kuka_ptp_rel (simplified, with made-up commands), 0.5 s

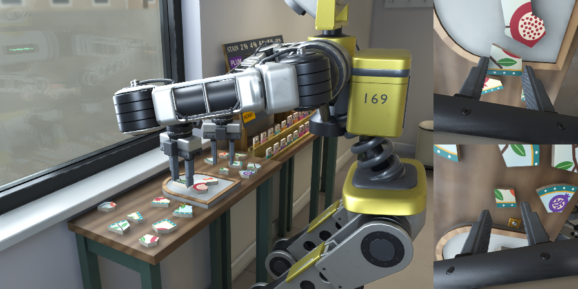R joints 84 37 -104 117 -103 77 156, 357 -114 47, 0 0 -100, -96 -27 0, 39. L joints 82 30 -98 107 79 -81 -30, 392 81 59, 1 0 -100, -95 32 0, 45. Torso joints 275. Base. Camera -106 953 488, 39 -86 -32, -91 -40 -3

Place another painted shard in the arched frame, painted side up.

R: PTP_REL {A1 -0.46, A2 0.88, A3 -0.26, A4 -0.14, A5 -0.45, A6 -0.37, A7 0.42}
L: PTP_REL {A1 -0.51, A2 -1.08, A3 -0.31, A4 0.03, A5 -0.68, A6 0.20, A7 0.58}
L: GRIP(39.8)
